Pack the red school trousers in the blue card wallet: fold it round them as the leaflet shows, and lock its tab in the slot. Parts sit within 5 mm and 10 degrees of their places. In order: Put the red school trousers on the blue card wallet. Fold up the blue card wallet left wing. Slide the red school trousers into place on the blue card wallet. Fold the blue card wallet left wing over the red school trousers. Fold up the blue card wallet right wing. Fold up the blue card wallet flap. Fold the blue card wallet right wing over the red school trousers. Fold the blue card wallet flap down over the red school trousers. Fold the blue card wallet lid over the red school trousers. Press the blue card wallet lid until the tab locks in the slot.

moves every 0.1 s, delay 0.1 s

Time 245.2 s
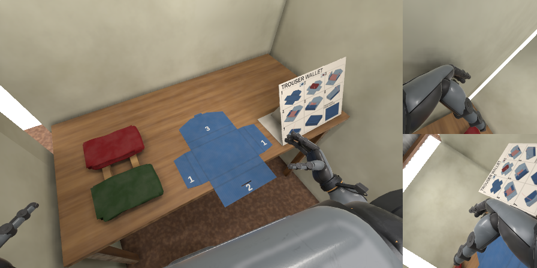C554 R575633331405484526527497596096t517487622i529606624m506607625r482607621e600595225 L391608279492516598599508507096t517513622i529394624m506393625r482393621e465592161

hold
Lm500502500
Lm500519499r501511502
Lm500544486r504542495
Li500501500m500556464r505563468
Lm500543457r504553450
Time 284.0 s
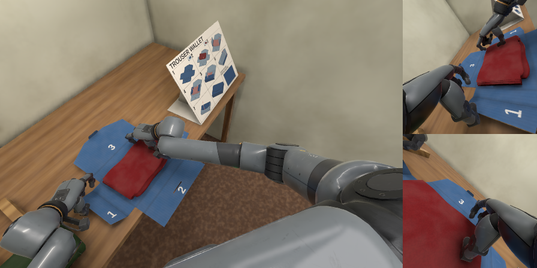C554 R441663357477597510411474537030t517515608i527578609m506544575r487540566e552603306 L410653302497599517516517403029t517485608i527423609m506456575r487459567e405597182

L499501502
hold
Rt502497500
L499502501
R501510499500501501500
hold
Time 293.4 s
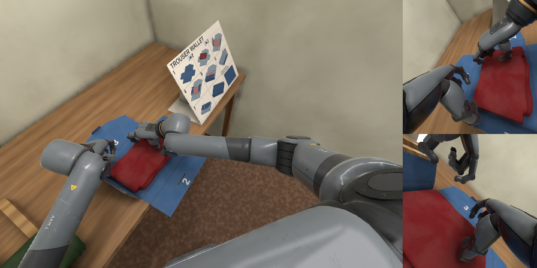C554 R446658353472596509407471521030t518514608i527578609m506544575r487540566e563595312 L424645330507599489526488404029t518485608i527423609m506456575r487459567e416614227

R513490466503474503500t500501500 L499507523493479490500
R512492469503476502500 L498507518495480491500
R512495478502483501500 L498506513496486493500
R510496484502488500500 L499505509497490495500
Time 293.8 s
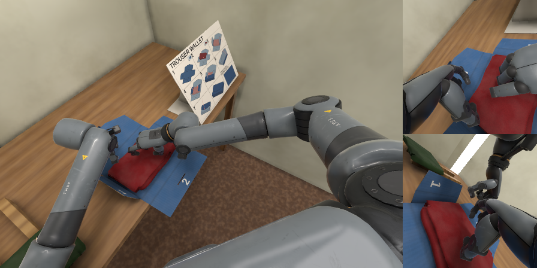C554 R450655340466594504406467490029t517515608i527578609m506544575r487540566e565577324 L424648338524596484547474416029t517485608i527423609m506456575r487459567e420614237

R507495484501488500500 L499505507498491497500
R507495483501488501500 L500505507498492497500
R509495482501486502500 L500507507498493497500
R512496477502481502500 L500514506499493497500
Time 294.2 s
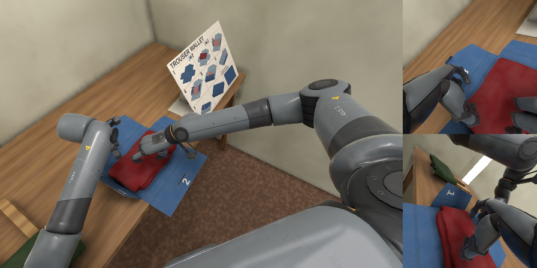C554 R454653334464593501410466473029t517515608i527578609m506544575r487540566e568573325 L424650342532593484556467424029t517485608i527423609m506456575r487459567e423614242

R512499476501480504500 L500519504499495498500
R509507483499486506500 L500517501
R505513492496492506500 L500511500
R502514497496497505500 L500506500
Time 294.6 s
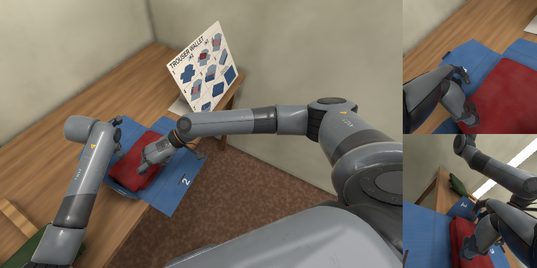C554 R458653325460591494421462451029t517515608i527578609m506544575r487540566e572582319 L424656344536592484560464429029t517485608i527423609m506456575r487459567e425614244

R500510499497499503500e496510495
R500505500
hold
hold
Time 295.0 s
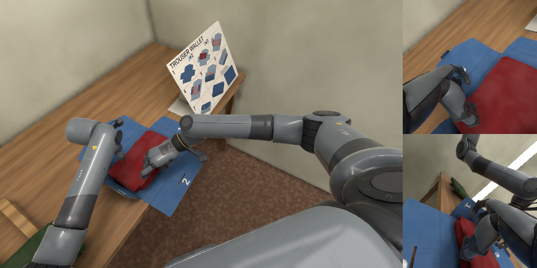C554 R458657324455589488425456451029t517515608i527578609m506544575r487540566e571587316 L424658344536592484560464429029t517485608i527423609m506456575r487459567e425614244

hold
hold
L500500499
L501499498
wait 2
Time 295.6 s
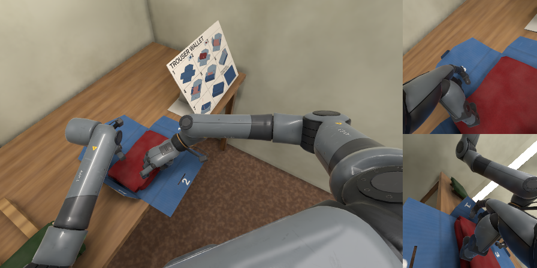C554 R458657324456589488425456451029t517515608i527578609m506544575r487540566e571587316 L424658344536592485560464429029t517485608i527423609m506456575r487459567e425614243

hold
R500509503 L502508502e498499501
R499517506 L505516504
R497518506 L506518502
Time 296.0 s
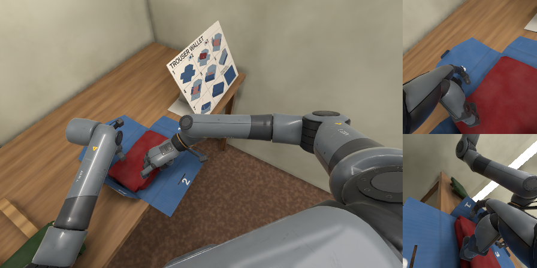C554 R458658325456589488425456451029t517515608i527578609m506544575r487540566e570588316 L425659344536592484560464429029t517485608i527423609m506456575r487459567e425614243

R494515505 L506515498
R492509504501501499500 L508509495
R490503505502501498500 L510503493
R489500505503500497500 L511500494
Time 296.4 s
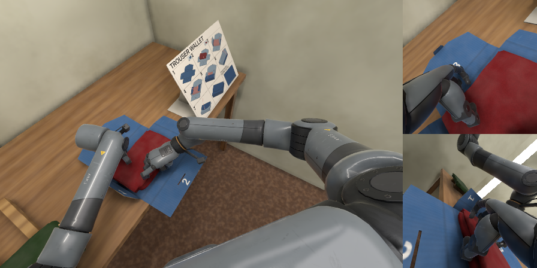C554 R456665327456589489425456451029t517515608i527578609m506544575r487540566e565592315 L427665343536592484560464429029t517485608i527423609m506456575r487459567e426615242

R489500506504500497500 L512500494
R490498505504500497500t495501500 L510499496i499507500
R492496504504500497500 L508498498i499510499
R495495506503499498500 L507498501i499513498e498499502
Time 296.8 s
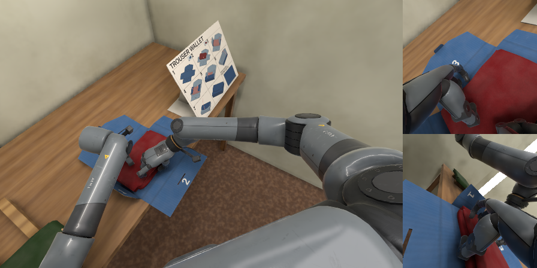C554 R453665328462592493422463450030t523514608i527578609m506544575r487540566e562588318 L430664342536592486561465429034t517485608i528413610m506456575r487459567e428616241

R497496507t492502499 L507499502499501499500i498515498e495497503
R498498507501499501500t491502499 L506501502i498517497e496498503
R498501506t490502499 L505504501500501499500i498517497
R497503504501499501500t489503499 L505506499i498517496
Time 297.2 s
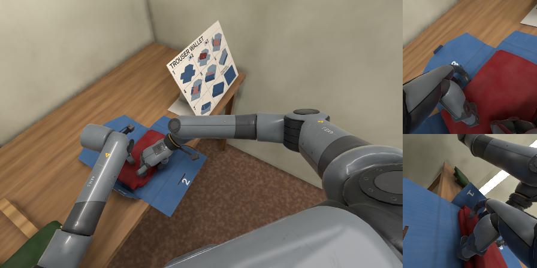C554 R453665330463593494421466449030t522514608i527578609m506544575r487540566e561588318 L431664343536592485562465430032t517485608i527416610m506456575r487459567e426615242

R495503502t489503499 L505506498i498517496
R494502499 L504505495
R493501497t490502499 L502504492i499516496
R491500495e494499501 L501503491
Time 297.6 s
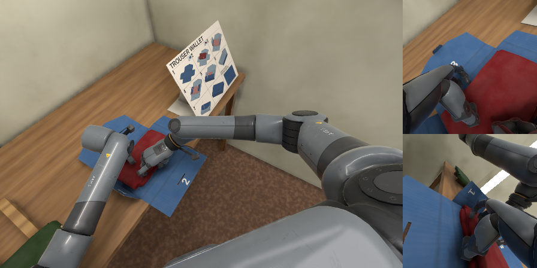C554 R453666330463593494422466448029t517516608i527578609m506544575r487540566e560589318 L430665343536592486562465430030t517485608i527421609m506456575r487459567e426615241

R490499494e493499502 L501503490i499514496
R490499494i500500501e494500501 L501502490i499514496
R491499494t493501499 L501502490499502499500
R491499494500500501500 L501502490
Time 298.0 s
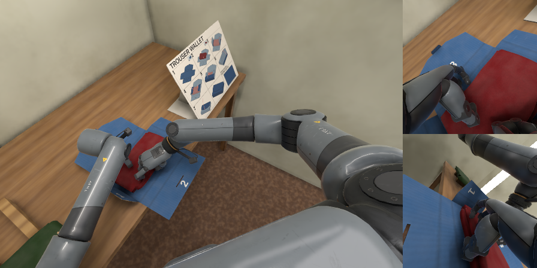C554 R451666327463593494422466448028t516515608i527577608m506544575r487540566e560588319 L428665340536592486562465430029t517485608i527423609m506456575r487459567e425616238

R492499494t494501499 L502501490
R492499494501500501500t495501500 L502501491i499511497
R493499494i500501501 L501502492499503499500
R497499494500500502500 L499501495
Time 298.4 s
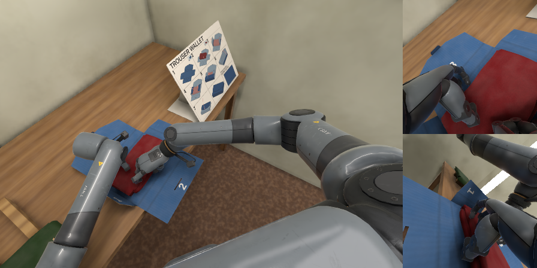C554 R450666324463593494421465449029t515515608i527577609m506544575r487540566e560588319 L427665337536592486562465430028t517485608i527424608m506456575r487459567e424616236

R502498495t496502500 L496500499500502499500i499510497
R506498494499499502500 L493499503i499507498
R509496494498499503500t498501499 L491497506i500503499
R511493494t502500500 L490493506i500495502
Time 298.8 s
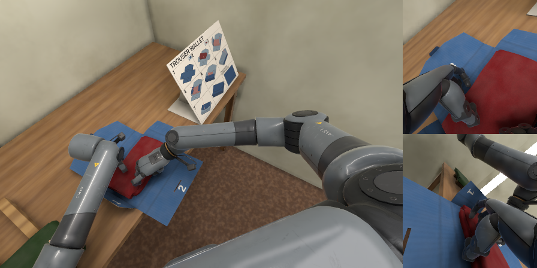C554 R450666321461592494422463450028t512516608i527578610m506544575r487540566e562589318 L425666336536592484560464429024t517485608i526433606m506456575r487459567e423616235

R511489494499499501500t505499500i500500499 L490489505i501491503
R508488495 L492488504i501491502
R505490497t503499500 L494490503
L497495501i500497500
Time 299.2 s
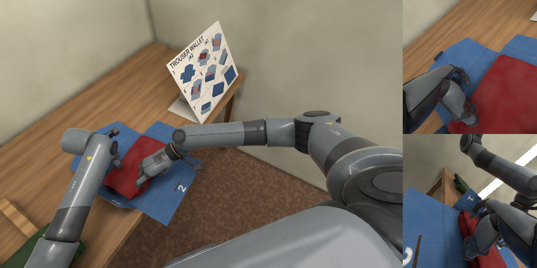C554 R455661319459591492423461450029t516516608i527578609m506544575r487540566e568587317 L420661339536592484560464428028t517485608i527425608m506456575r487459567e421614238

R501498499
L500500500
R500500500
R499499500500501500500 L500498499500501501500
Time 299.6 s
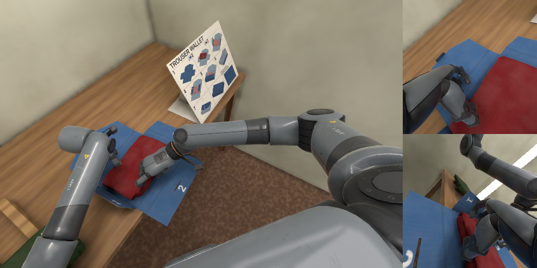C554 R455660318459591492423461450029t517515608i527578609m506544575r487540566e569587317 L420661339536592484560464428029t517485608i527423608m506456575r487459567e421614238

R492494502499504498500e495490508 L501492494503508505500
R484489506497508496500e488481515 L502485487507516509500
R473491511495514492500e474474521 L503482483509519511500
R466496514494519490500 L503482483509520512500
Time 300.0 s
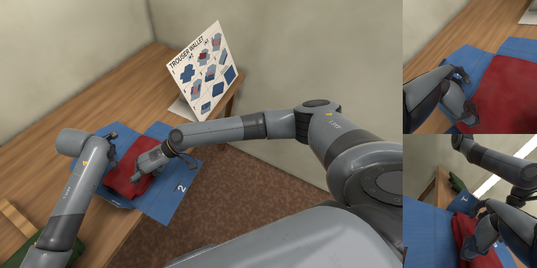C554 R449657321464593492415464461029t517515608i527578609m506544575r487540566e562580323 L420655335522597487548477415029t517485608i527423608m506456575r487459567e417615230

R473499517496517492500 L502486486507516509500
R484500514498513496500e462456518 L501491490505511506500
R493501515499511498500e453442516 L501493493504507505500
R497499519500511499500 L502493493503507504500
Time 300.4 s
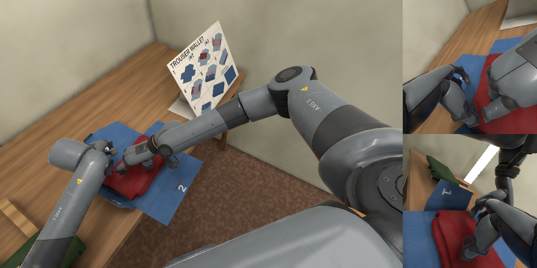C554 R441657326470595494407469480029t517515608i527578609m506544575r487540566e550568329 L420651330510599492535489407029t517485608i527423608m506456575r487459567e415614223

R496500522500511498500 L501493492503507504500
R495501526500515498500 L499491486506507505500
R496502540500523498500e465477494 L496489473510506506500
R497501550501527498500e463481491 L492488463514504505500e498489441
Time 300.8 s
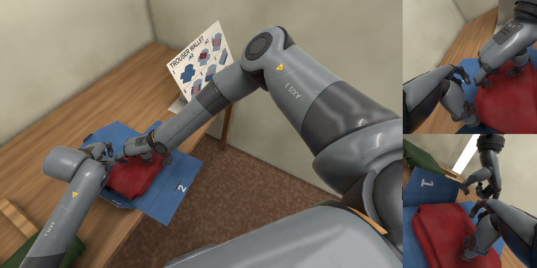C554 R439657337471596499404471500029t517515608i527578609m506544575r487540566e533550331 L420647325502600499525499403029t517485608i527423608m506456575r487459567e412613216

R498504546500525498500 L489490458516502504500
R498506534500519498500 L487495461516500504500
R500512517500511499500 L489505469516500504500
R500513506 L493512481513500503500
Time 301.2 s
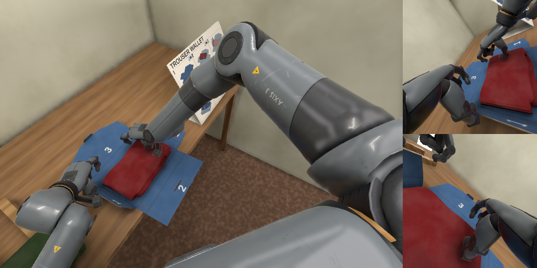C554 R439660356475596508409473531029t517515608i527578609m506544575r487540566e521547328 L415644310495597522522522405029t517485608i527423608m506456575r487459567e415608191

R502514501 L499515496509500502500
R501511500 L505513510506500501500
R501511499 L510507520504500501500
R501510498 L513503527
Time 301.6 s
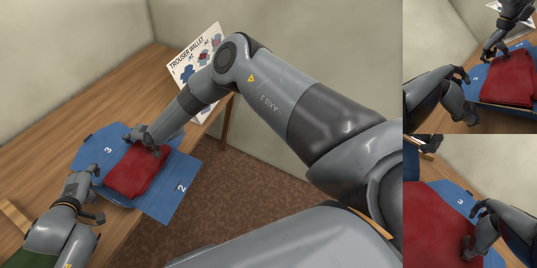C554 R438663357475596509409473532028t517517607i527578609m506544575r487540566e519551327 L416649312492593535521536409029t517485608i527423608m506456575r487459567e425609184

R501509498500500500500 L514502529502499500500
Rt500497501 L513504529501500500500
L512510526499500500500
Rt500496501 L509515522496500499500
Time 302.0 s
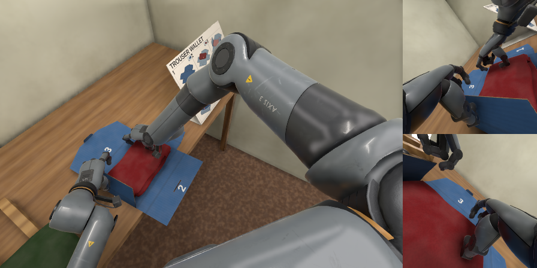C554 R439664357476597509409474533027t517517607i527578609m506544575r487540566e518550327 L421651323492593535521536409029t517485608i527423608m506456575r487459567e429615196

L506519515491500498500
Rt500495501 L502519508489500497500t501500500
L500516503489500497500
L499511501492500498500
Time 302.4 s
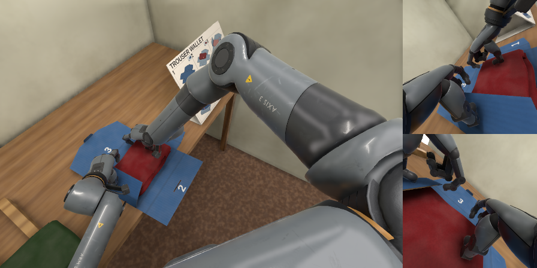C554 R439663357476597509409474533028t517517608i527578609m506544575r487540566e518550327 L423658327495597524522525406029t517485608i527423608m506456575r487459567e427617203

Rt501495501 L499505501496500499500
hold
Rt501494501
hold
Lt499501500
Rt500494500
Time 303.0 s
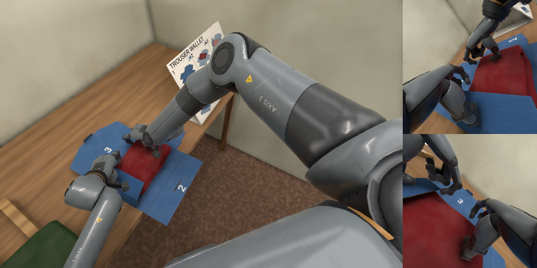C554 R438663357476597509409474533028t517516608i527578609m506544575r487540566e518550327 L423660327496598519522519404029t518485608i527423608m506456575r487459567e425617206

L499502502
hold
hold
hold
L498505502490500498500
